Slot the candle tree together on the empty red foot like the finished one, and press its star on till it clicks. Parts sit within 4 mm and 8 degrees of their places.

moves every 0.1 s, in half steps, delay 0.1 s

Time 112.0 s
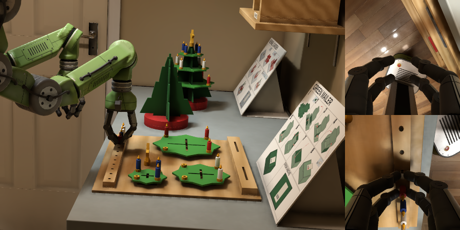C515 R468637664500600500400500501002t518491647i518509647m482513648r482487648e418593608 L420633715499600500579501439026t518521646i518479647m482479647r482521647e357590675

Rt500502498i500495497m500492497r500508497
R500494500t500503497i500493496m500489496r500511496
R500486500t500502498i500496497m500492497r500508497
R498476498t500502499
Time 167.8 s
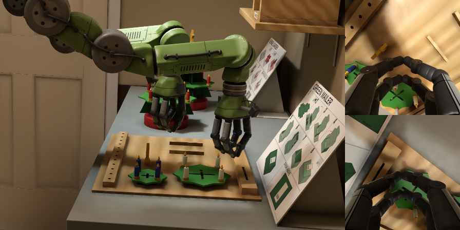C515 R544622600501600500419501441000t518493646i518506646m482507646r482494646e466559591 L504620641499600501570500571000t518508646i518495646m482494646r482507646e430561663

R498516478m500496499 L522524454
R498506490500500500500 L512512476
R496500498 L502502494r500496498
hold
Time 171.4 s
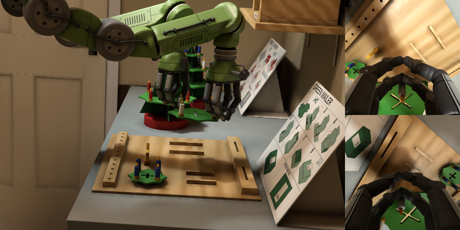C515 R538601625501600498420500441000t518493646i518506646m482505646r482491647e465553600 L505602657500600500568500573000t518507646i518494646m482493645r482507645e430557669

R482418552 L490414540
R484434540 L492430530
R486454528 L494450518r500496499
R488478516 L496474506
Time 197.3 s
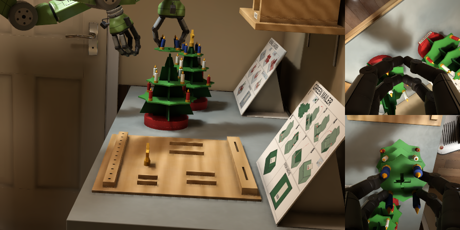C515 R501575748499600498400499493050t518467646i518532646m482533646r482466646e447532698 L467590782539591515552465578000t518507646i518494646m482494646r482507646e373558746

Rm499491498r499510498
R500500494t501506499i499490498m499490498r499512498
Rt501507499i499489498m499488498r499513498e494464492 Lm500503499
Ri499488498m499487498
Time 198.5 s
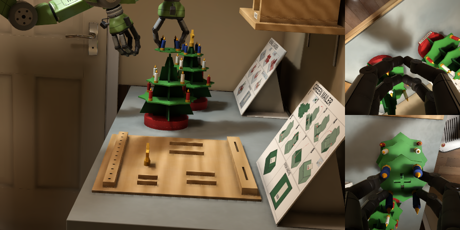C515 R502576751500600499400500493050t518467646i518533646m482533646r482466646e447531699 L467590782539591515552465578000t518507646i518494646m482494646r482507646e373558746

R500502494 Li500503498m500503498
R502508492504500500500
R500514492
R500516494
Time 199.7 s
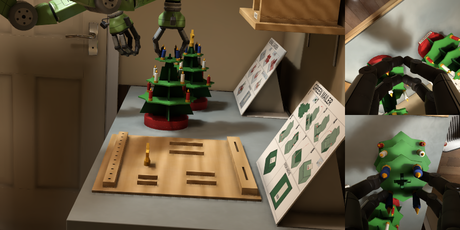C515 R502584750500600501400500493050t518467646i518532646m482533646r482466646e446535698 L467590782539591515552465578000t518507646i518494646m482493645r482507646e373558746

Rt501508499i499488498r499515497 Li500504499
R498506498t501507499i499488498m499488498r499514497
R498520498t501506499i499489498m499488498r499513497
R498526496t501505499i499490498m499490498r499512498
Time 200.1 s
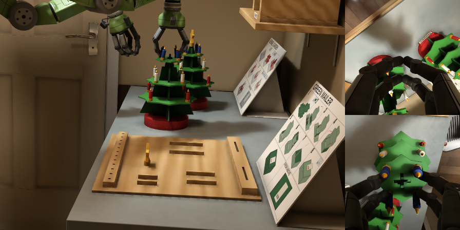C515 R502585750500600501400500493049t518467646i518532646m482533646r482466646e446536698 L467590782539591515552465578000t518507646i518494646m482494646r482507646e373558746

R498524496i499492498m499491498r499511498
R498516496t500502499i500496499m500495499r500505499
Rt500501500i500499500m500499500r500501500
Rt500499500i500501500m500501500r500499500
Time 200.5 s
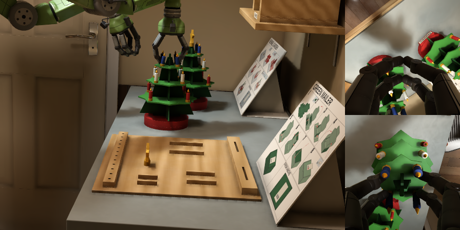C515 R502590750500600501400500493050t518467646i518533646m482533646r482466646e446537697 L467590782539591515552465578000t518507646i518494646m482494646r482507646e373558746

Rt500499500i500502500m500501500r500498500
R498500498t500498500i500502500m500502500r500498500
Rt500497500i500503500m500503500r500498500
Rt500491500i500510500m500509500r500491500
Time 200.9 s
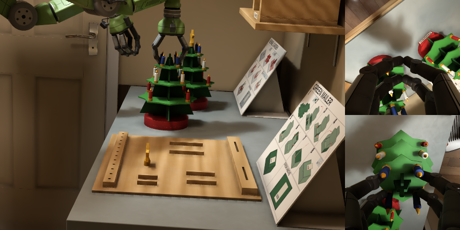C515 R502590750500600501400500493054t518465646i518535646m482535646r482464646e446537697 L467590782539591515552465578000t518507646i518494646m482494646r482507646e373558746

Rt501489500i500514500m500513500r500488500
Rt501492500i500509500m500509500r500492500
Rm500504500r500497500
hold
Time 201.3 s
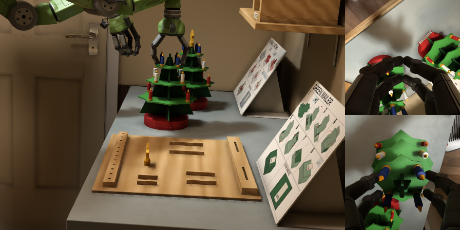C515 R502590750500600501400500493076t518455646i518546646m482546646r482454646e446537697 L467590782539591515552465578000t518507646i518494646m482494646r482507646e373558746

Ri500499500m500499500
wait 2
R498474496
R498450496
R498436494
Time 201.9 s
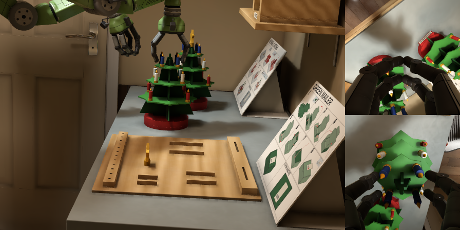C515 R502587750500600501400500493076t519454646i518546646m482546646r482454646e446537697 L467590782539591515552465578000t518507646i518494646m482494646r482507646e373558746

R496434484t500502500i500498500m500497500r500503500
R498446450500502500500t500505500i500494500m500493500r500507500
R500468414t500502500i500498500m500498500r500502500
R498488390t500503500i500496500m500496500r500504500
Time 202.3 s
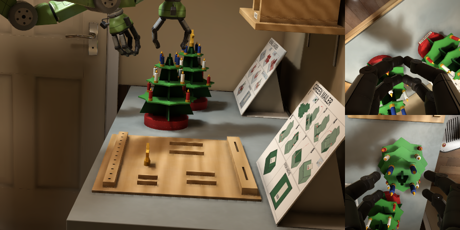C515 R502575743501600501400501494070t519457646i518543646m482542646r482457646e446535695 L467590782539591514552465578000t518507646i518494646m482494646r482507646e373558746

R497500382498502500500t500507500i500490500m500490500r500510500
R493516382t500501500i500499500m500499500r500501500
R489530386498502502500t500505500i500493500m500493500r500507500
R484542392t500502500i500499500m500499500r500501500
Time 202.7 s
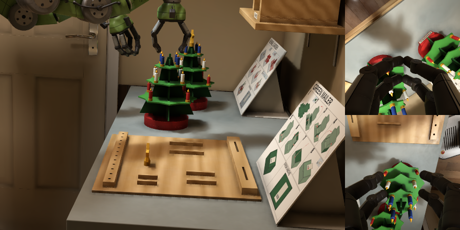C515 R502576719501600502400501495061t519461646i518538646m482537646r482462646e442541681 L467590781539591515552465578000t518507646i518494646m482494646r482507646e373558746

R484552396498502502500t500504500i500494500m500494500r500506500
R484556396t500508499i500488498m500488498r500512498
R484558398498502500500t500504500i500496500m500497500r500504500
R484558400498502500500i500498500m500498500r500502500
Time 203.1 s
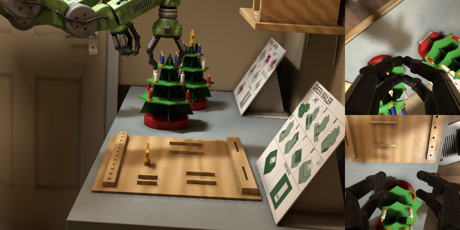C515 R499587697501600502400501496047t519467646i518530646m482529646r482471646e434551668 L467590781539591514552465578000t518507646i518494646m482494646r482507646e374558746

R484558400t500505499i500494499m500493499r500506499
R482558402498502500500t500503501i500500501m500499501r500500501
R482558402t500503500i500495500m500495500r500505500
R484558402498502500500t500500501i500500501m500501501r500499501
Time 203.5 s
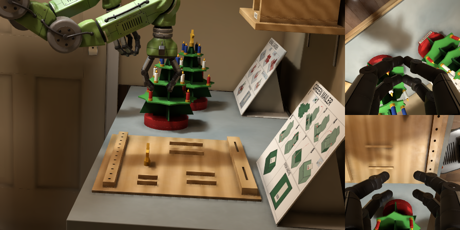C515 R496600676501600501400501498040t519471646i518527646m482526646r482473646e425560658 L467590781539591515552465578000t518507646i518494646m482494646r482507646e374558746

R484558402t500504500i500497500m500498500r500503500
R484558402498502500500 Lm500503499
R484556402t500505500i500496500m500496500r500504500
R484554404498502500500t500501500i500499500m500499500r500501500
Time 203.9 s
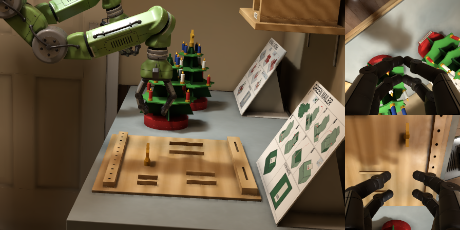C515 R493612655500600501400500499035t519474646i518525646m482525646r482475646e418567650 L467590781539591515552465578000t518507646i518494646m482494646r482507646e374558746

R484552408t500504499i500493499m500493499r500506499
R488540428t500502500i500498500m500498500r500501500
R490528452498502498500i500497499m500497499r500503499
R494512476t500507498i500490497m500490497r500510497
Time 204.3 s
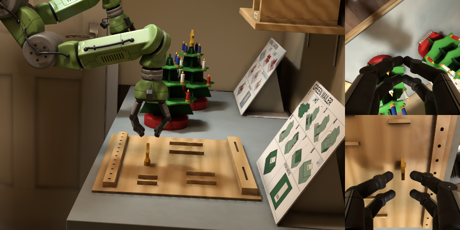C515 R490622637500600501400500500027t519478646i518521646m482521646r482479646e414570646 L467590781539591515552465578000t518507646i518494646m482493646r482507646e374558746

R496502492t500501500i500499500m500499500r500501500
Rt500505499i500493499m500493499r500507499
Rt500498501i500506502m500505502r500495502
Rt500498501
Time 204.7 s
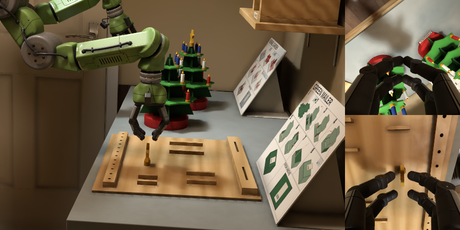C515 R490624635501600500400501500018t519482645i518515645m482515645r482484645e413570646 L467590781539591515552465578000t518507646i518494646m482493646r482507646e374558747

Li500503499
R498500502m500503501
hold
R498498502
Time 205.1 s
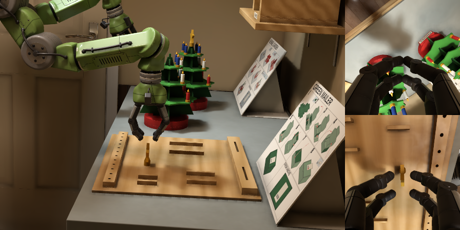C515 R490624636501600500400501500026t519479646i518521646m482520647r482480646e413571646 L467590781539591515552465578000t518507646i518494646m482493646r482507646e374558746

Li500503498
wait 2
R498516500500500502500
R500532500t500502500i500498500m500498500r500502500
R500536500t500506498i500491497m500490497r500508497 Lm500504498
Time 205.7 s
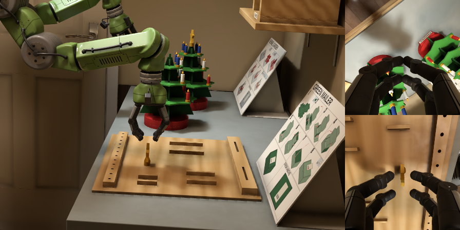C515 R490625636500600500400500500026t519479646i518521646m482521647r482479646e413571646 L467590781539591515552465578000t518507646i518494646m482493646r482507646e374558746

R498536500t500502500i500498500m500497500r500501500
R498532500t500503499i500495499m500494498r500505499
R498524500502500500500t500514495i500481492m500480491r500520492
R498514500t500501500i500499500m500498500r500501500
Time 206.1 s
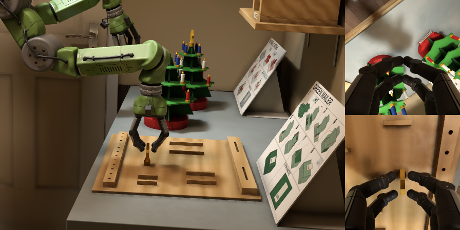C515 R490633636500600500400500500018t519483646i518517646m482515646r482483645e414572646 L467590781539591515552465578000t518507646i518494646m482494646r482507646e374558746

R498504500t500510496i500485494m500485494r500514494 Li500504499
Rt500494503i500509504m500509503r500493503 Lm500503499
Ri500507504m500506503
Rt500507497i500490496m500488495r500512495
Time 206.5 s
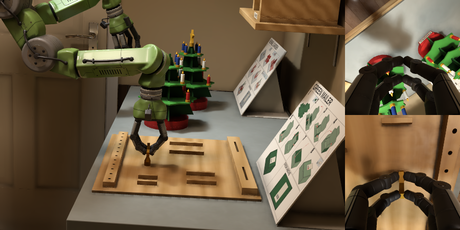C515 R490635636499600500400499500005t519488644i518509644m482509644r482489644e414572645 L467590781539591515552465578000t518507646i518494646m482494646r482507646e374558746

Rt500523488i500467481m500467481r500533482
Rt500532480i500457468m500457468r500543469
Rt500527483i500462472m500461470r500539471
Ri500463473m500461471r500539472
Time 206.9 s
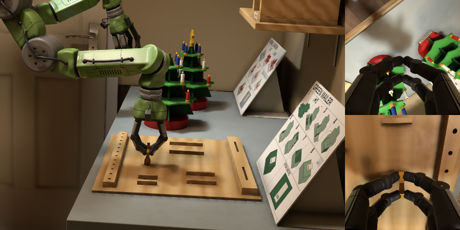C515 R490635636499600500400499500002t519490644i518508644m482508644r482491644e414572645 L467590781539591515552465578000t518507646i518494646m482494646r482507646e374558746

hold
hold
R498480500
R498462504500498500500
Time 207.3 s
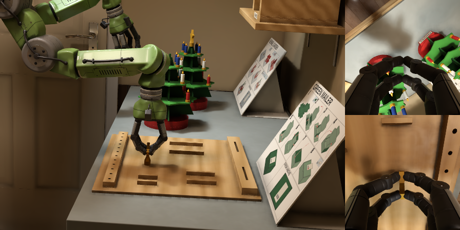C515 R490635636499600500400499500001t519491643i518508643m482508644r482491644e414572645 L467590781539591515552465578000t518507646i518494646m482494646r482507646e374558746

R502452524498490500500
R502448548498478500500
R506440570500468500500
R508434584502464500500
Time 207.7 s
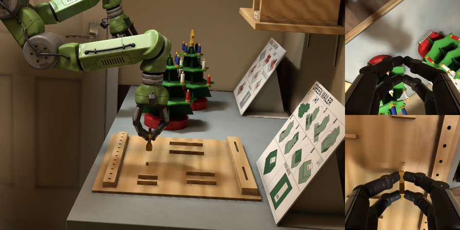C515 R491624642500600499401500489001t519491643i518508643m482508644r482491644e414571647 L467590781539591515552465578000t518507646i518494646m482494646r482507646e374558746

R508432588500462500500
R508432588500460500500
R508432588502460502500
R508434588502462502500
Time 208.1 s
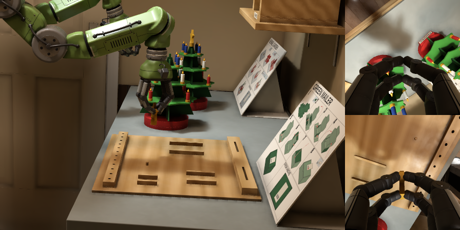C515 R493610661500600499408500461001t519491643i518508643m482508644r482491644e417566651 L467590781539591515552465578000t518507646i518494646m482494646r482507646e374558746

R510434590502462500500
R512436592500460500500
R512438592500460500500
R512442592502460500500
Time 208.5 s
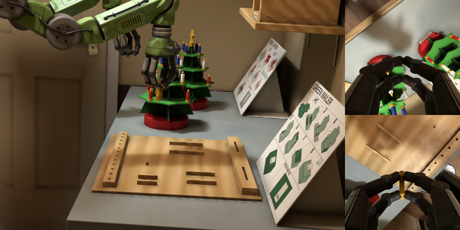C515 R495596681500600499423499436001t519491643i518508643m482508644r482491644e424558658 L467590781539591515552465578000t518507646i518494646m482494646r482507646e374558746

R512444594502460500500
R514444594502460500500
R516446594502460500500
R514448596502462500500
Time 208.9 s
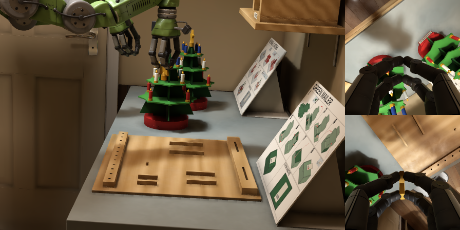C515 R499584701500600499445499416001t519491643i518508643m482508644r482491644e432548667 L467590781539591515552465578000t518507646i518494646m482494646r482507646e374558746

R512452600502460500500
R510458602502460498500
R508466602502460498500e526440560 Le502502500
R504472604502458498500e526442564
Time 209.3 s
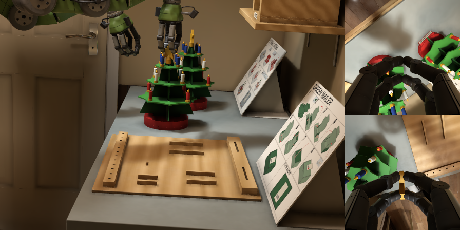C515 R502575723499600499472499404001t519491643i518508643m482508644r482491644e440536680 L467590781539591515552465578000t518507646i518494646m482494646r482507646e374558746

R502478606502460498500
R500484600502462498500
R500486578502470498500
R498494552502480500500
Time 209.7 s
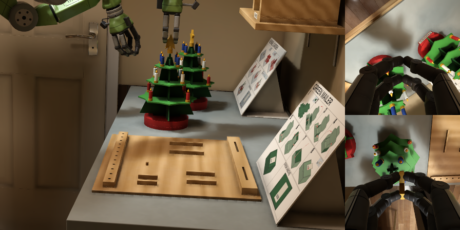C515 R502571745500600499501499400001t519491643i518508643m482508644r482491644e445524694 L467590782539591515552465578000t518507646i518494646m482494646r482507646e374559746

R498498524504490500500
hold
hold
hold
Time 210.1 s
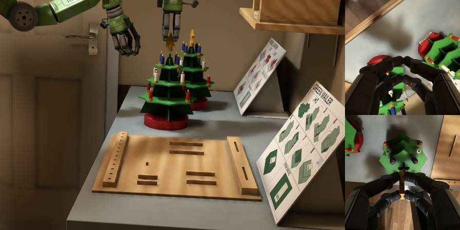C515 R502571751500600500508500400001t519491643i518508643m482508644r482491644e446521699 L467590782539591515552465578000t518507646i518494646m482494646r482507646e374559746

hold
hold
hold
R500500496
